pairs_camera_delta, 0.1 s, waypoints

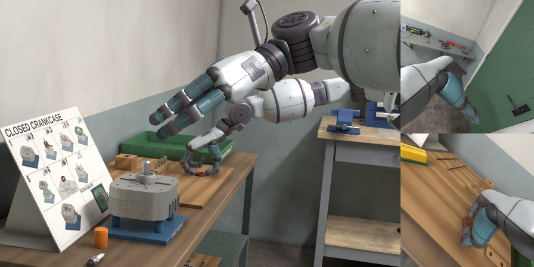R -1 141 2146, -6 98 17, -100 -6 -6, 17, tips 24 31 133, 26 83 135, 9 54 92. L -44 -32 1006, -82 52 23, 15 -20 97, 119, tips 21 14 152, 30 -130 154, 6 -130 154. Base. Camera 1380, 7 -98 -17

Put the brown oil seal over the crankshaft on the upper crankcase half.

R: position x=+0 y=+0 z=+0 rotation rx=+0.3 ry=-0.6 rz=+0.1 grip=-2 thumb thumb_x=+1 thumb_y=+2 thumb_z=-1 index index_x=+1 index_y=-2 index_z=-1 middle middle_x=+0 middle_y=+0 middle_z=-4 | L: position x=+0 y=+0 z=-1 thumb thumb_x=+0 thumb_y=+0 thumb_z=+0 index index_x=+0 index_y=+0 index_z=+0 middle middle_x=+0 middle_y=+0 middle_z=+0 | base forward=+1 left=+0 turn_left=+0.0
